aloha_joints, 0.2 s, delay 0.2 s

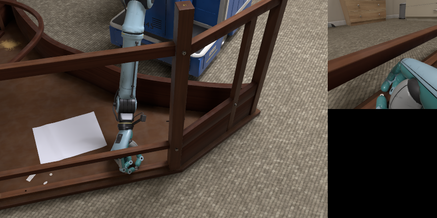R joints -17 102 32 20 -26 -26 66, 975 316 46, 8 60 -80, 99 -13 0, 3, tips 20 41 128, 21 72 130, 8 52 86, -12 48 77, -26 47 69. Camera 1666 823 1287, -60 -34 -72, -51 86 2
[-0.299, 1.787, 0.559, 0.343, -0.448, -0.457, 1.146, 0.03, 0.020, 0.041, 0.128, 0.021, 0.072, 0.130, 0.008, 0.052, 0.086, -0.012, 0.048, 0.077, -0.026, 0.047, 0.069]

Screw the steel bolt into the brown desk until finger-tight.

[-0.266, 1.826, 0.466, 0.393, -0.691, -0.489, 1.286, 0.03, 0.021, 0.041, 0.128, 0.021, 0.071, 0.130, 0.007, 0.052, 0.088, -0.012, 0.048, 0.078, -0.025, 0.046, 0.071]
